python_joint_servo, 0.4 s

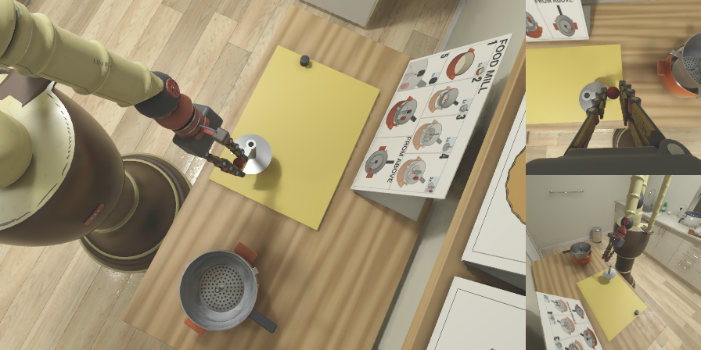R joints -48 -20 77 96 -87 18 -60, 415 299 1064, 51 10 -85, 19 -98 0, 24. Torso joints 423. Camera 597 150 1988, -12 17 -98, 80 60 0
arm.servo_j([-0.839, -0.345, 1.343, 1.671, -1.524, 0.323, -1.046])
arm.gripper.move(0.024)
torso.move(0.423)

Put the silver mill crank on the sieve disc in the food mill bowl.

arm.servo_j([-0.663, -0.337, 1.154, 1.816, -1.453, 0.305, -1.169])
arm.gripper.move(0.001)
